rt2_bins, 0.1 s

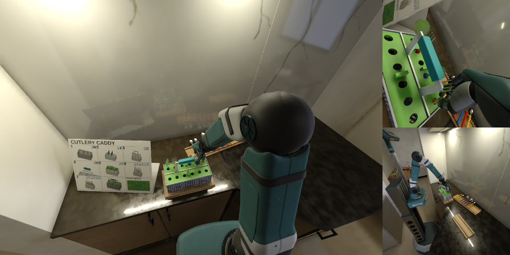R 476 63 160, -4 -27 -96, 86 48 -17, 1, tips 15 37 124, 23 55 124, 6 52 124. Base. Camera 22 165 820, 72 -7 -69, -10 -100 0

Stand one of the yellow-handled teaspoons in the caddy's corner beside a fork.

0 128 128 128 128 128 128 238 128 128 128 128 128 128 128 128 128 128 128 128
